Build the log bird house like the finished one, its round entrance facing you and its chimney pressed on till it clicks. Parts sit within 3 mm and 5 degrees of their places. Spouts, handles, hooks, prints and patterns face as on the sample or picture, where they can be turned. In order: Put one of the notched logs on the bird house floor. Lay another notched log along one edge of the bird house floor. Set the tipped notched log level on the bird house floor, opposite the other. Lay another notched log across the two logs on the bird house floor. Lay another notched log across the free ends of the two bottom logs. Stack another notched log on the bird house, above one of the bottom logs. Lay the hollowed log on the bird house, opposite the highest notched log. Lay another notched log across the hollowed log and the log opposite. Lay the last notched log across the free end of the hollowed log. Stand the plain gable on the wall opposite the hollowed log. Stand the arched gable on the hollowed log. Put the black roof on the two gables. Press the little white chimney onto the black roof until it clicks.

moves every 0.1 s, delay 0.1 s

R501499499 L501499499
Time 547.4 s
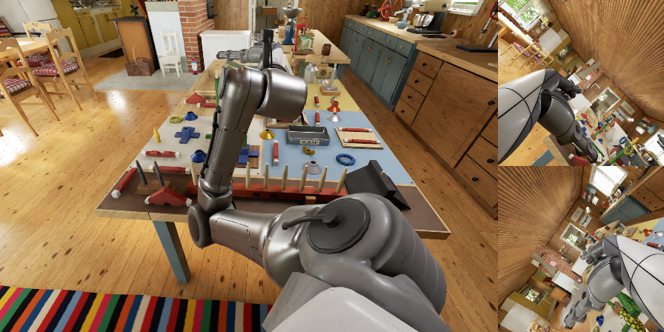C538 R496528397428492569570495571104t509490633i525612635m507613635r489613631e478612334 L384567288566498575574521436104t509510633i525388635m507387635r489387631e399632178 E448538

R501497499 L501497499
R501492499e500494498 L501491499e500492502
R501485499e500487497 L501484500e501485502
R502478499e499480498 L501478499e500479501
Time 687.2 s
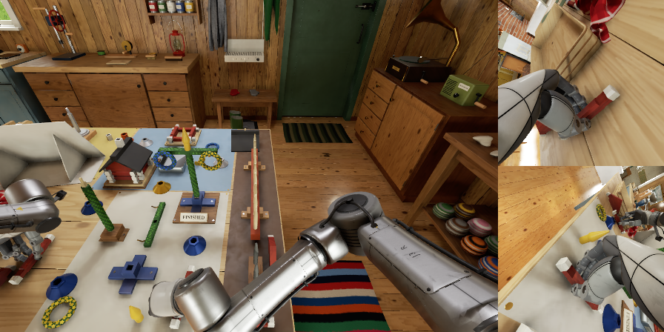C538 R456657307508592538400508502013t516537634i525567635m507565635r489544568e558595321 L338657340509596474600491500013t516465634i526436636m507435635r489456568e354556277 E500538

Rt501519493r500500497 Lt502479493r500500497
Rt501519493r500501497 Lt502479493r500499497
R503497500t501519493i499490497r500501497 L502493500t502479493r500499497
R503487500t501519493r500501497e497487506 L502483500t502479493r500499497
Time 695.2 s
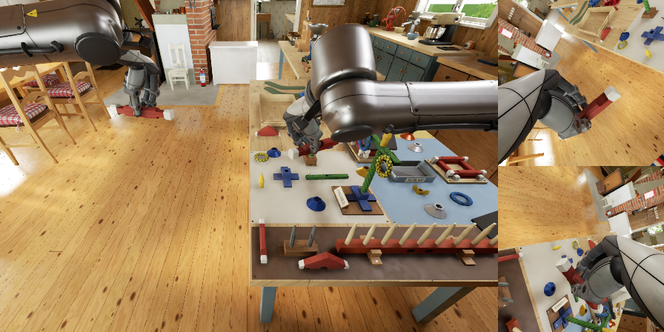C538 R534571357538591513451509587013t516536634i525566635m507565635r489546560e614531309 L438554371473596496482491402013t516466634i526437635m507436635r489453560e374518298 E500538

Rt500514495 Lt498485495 B500495500
Rt500514496 Lt498485495 B500488500
Rt500514496 Lt498485495 B500481500
Rt500514496 Lt498485495 B500475500
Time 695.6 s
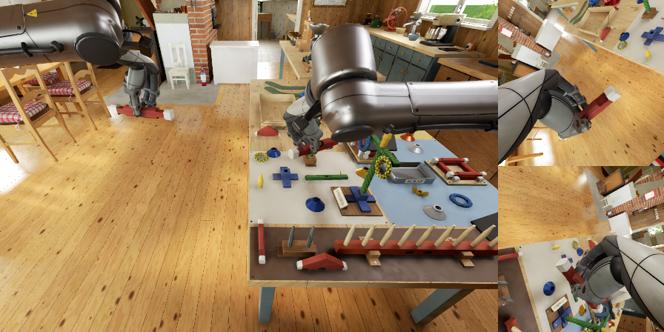C538 R535571357539591512451509587013t516536634i526566635m507565635r489546560e615531309 L439554370473596496482491402013t516465634i526437635m507436635r489453560e375518297 E500538

Rt500514496 Lt498485495 B500468499
Rt500514496 Lt498485495 B500462500
Rt500514496 Lt498485495 B500457500
Rt500514496 Lt498485495 B500452500
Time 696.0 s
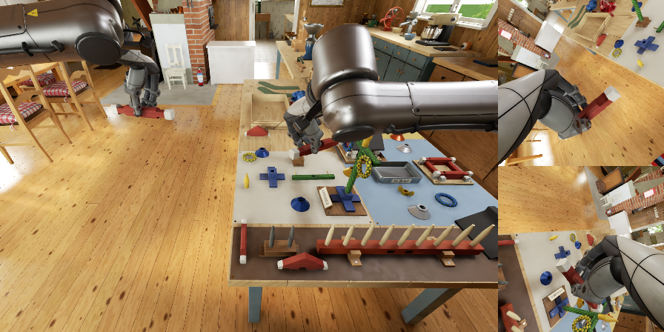C538 R535571357539591513451509587013t516536634i526566635m507565635r489546560e613531309 L439554370473596496482491402013t516465634i526437635m507436635r489453560e373518297 E500538

Rt500514496 Lt498485496 B500447500
Rt500514496 Lt498485496 B500442500
Rt500514496 Lt498485496 B500439500
Rt500514496 Lt498485495 B500436500
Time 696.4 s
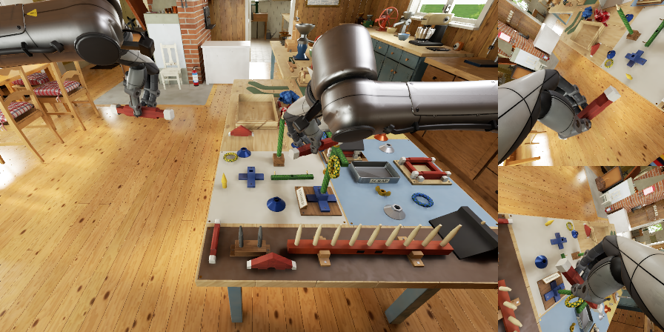C538 R535571357539591513451509587013t516536634i526566635m507565635r489546560e612531309 L439554370473596496482491402013t516466634i526437635m507436635r489453560e372518297 E500538

Rt501514495 Lt498485495 B500433500
Rt501514495 Lt498485495 B500430500
Rt501514496 Lt498485495 B500430500
Rt501514496 Lt497485495 B499429499
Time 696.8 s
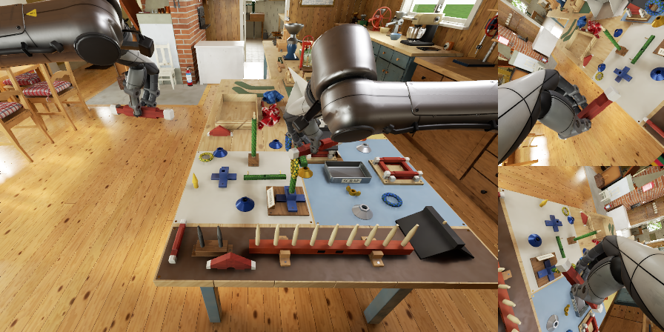C538 R534571357539591513451509587013t516536634i526566635m507565635r489546560e611531309 L438554370473596496482491402013t516465634i526437635m507436635r489453560e371518297 E500538

Rt501514496 Lt497485495 B499428499
Rt501514496 Lt497485495 B500428500
Rt501514496 Lt497485495 B501429500
Rt501514496 Lt497485495 B500431500
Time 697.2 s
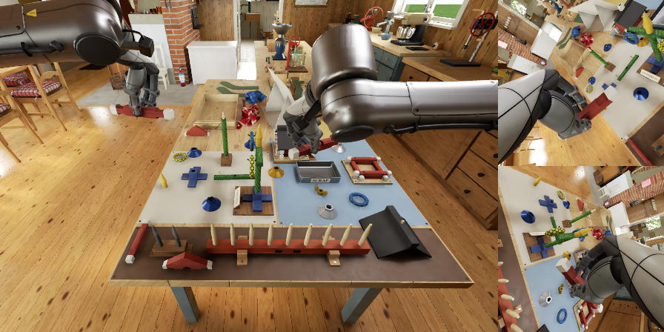C538 R534571357538591513451509587013t516536634i526566635m507565635r489546560e610531309 L438554370473596496482491402013t516465634i526437635m507436635r489453560e371518297 E500538

Rt501514496 Lt497485496 B500434500
Rt501514496 Lt497485496 B500437500
Rt501514496 Lt497485495 B500440500
Rt501514495 Lt497485495 B500444500
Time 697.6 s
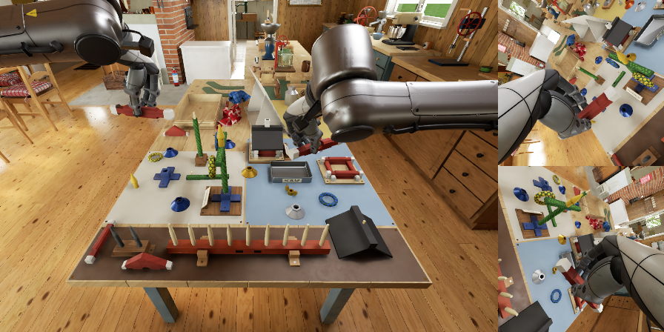C538 R534571357538591513451509587013t516536634i526566635m507565635r489546560e611531309 L438554370473596496482491402013t516466634i526437635m507436635r489453560e371518297 E500538

Rt501514495 Lt497485495 B500449500
Rt501514495 Lt497485495 B500454500
Rt501514496 Lt497485495 B500459500
Rt501514496 Lt497485495 B500464500
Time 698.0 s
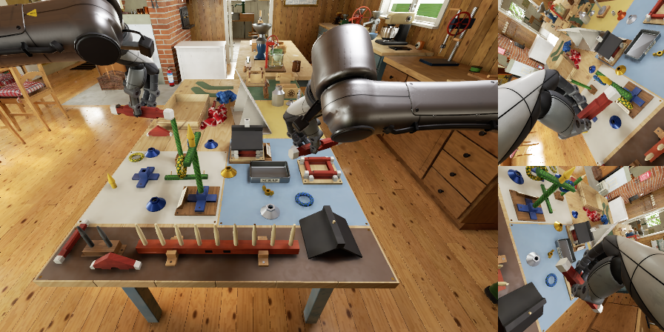C538 R534571357538592513451509587013t516536634i526566635m507565635r489546560e611531309 L438554370473596496482491402013t516466634i526437635m507436635r489453560e372518297 E500538

Rt501514496 Lt497485495 B500470500
Rt501514496 Lt497485495 B500477500
Rt501514496 Lt497485496 B500484500
Rt501514496 Lt497485496 B500490500
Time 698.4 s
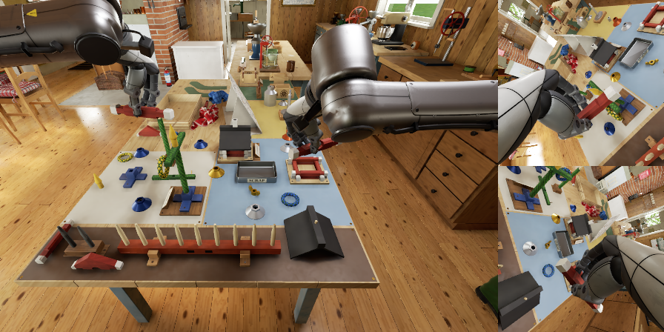C538 R534571357538592513451509587013t516536634i526566635m507565635r489546560e612531309 L438554370472596496482491402013t516466634i526437635m507436635r489453560e373518297 E500538

Rt501514496 Lt497485495
Rt501514496 Lt497485495
Rt501514496 Lt497485495
Rt501514495 Lt497485495
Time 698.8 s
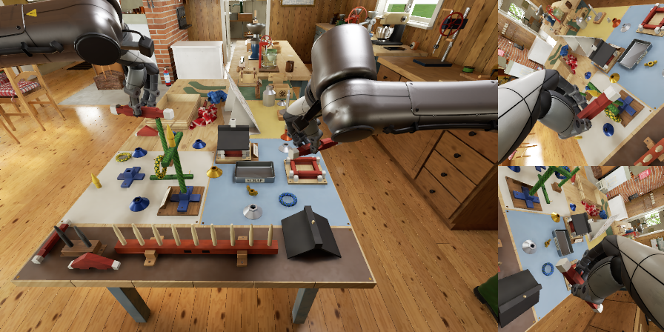C538 R534571357538591513451509587013t516536634i526566635m507565635r489546560e614531309 L438554370473596496482491402013t516466634i526437635m507436635r489453560e375518297 E500538

Rt501514495 Lt497485495
Rt502514495 Lt497485495
Lt497485495
Lt497485495
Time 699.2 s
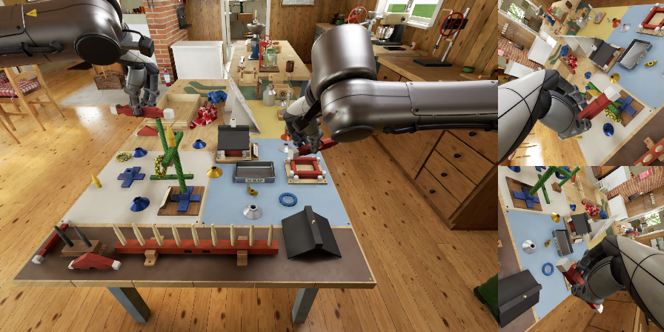C538 R534571357539591513451509587013t516536634i526566635m507565635r489546560e614531309 L438554370473596496482491402013t516466634i526437635m507436635r489453560e374518297 E500538

Lt497485495
Lt497485496
Lt497485496 B500499500
Lt497485495 B503493500
Lt497485495 B508484500
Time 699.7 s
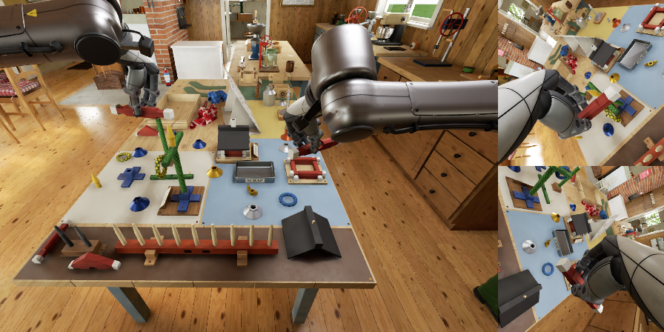C538 R534571357539591513451509587013t516536634i526566635m507565635r489546560e614531309 L438554370473596496482491402013t516466634i526437635m507436635r489453560e375518297 E500538

Lt497485495 B514473500
Lt497485495 B518463499
Lt497485495 B522454499
Lt497485495 B525449499
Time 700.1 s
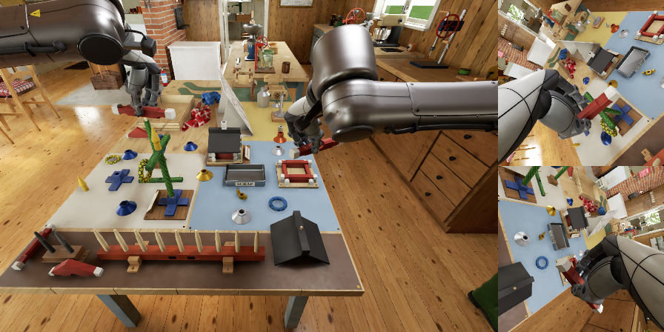C538 R535571358539591512451509587013t516536634i526566635m507565635r489546560e613531308 L439554371473596496482491402013t516466634i526437635m507436635r489453560e374518297 E500538

Lt497485495 B527445499
Lt497485495 B527443499
Lt497485495 B527444499
Lt497485495 B526447498
